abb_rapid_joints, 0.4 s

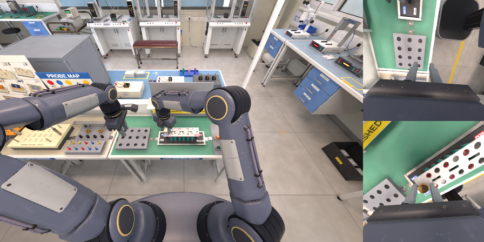R joints -33 57 3 74 -21 62 -104, 487 88 94, 0 0 -100, -48 -88 0, 34. L joints 12 14 13 104 -25 65 102, 418 273 186, 0 0 -100, -100 0 0, 30. Torso joints 538. Base. Head 0 50. Camera 50 1 697, 64 0 -77, 0 -100 0
T_ROB_R: MoveAbsJ [-33.1,57.5,3.3,73.8,-21.4,62.5,-104.0], vmax, fine, tool0;
T_ROB_R: g_MoveTo 34.0;
T_ROB_L: MoveAbsJ [11.9,13.7,12.5,103.9,-25.4,65.0,101.6], vmax, fine, tool0;
T_ROB_L: g_MoveTo 29.8;
Set_torso [537.8];
Set_base [0.0,0.0,0.0];
Set_head [0.0,49.9];

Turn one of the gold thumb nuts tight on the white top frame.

T_ROB_R: MoveAbsJ [-28.2,57.9,11.9,73.8,-29.0,64.5,-142.7], vmax, fine, tool0;
T_ROB_R: g_MoveTo 0.0;
T_ROB_L: MoveAbsJ [11.9,13.6,12.6,103.9,-25.4,65.2,101.5], vmax, fine, tool0;
Set_base [0.1,-0.2,0.0];
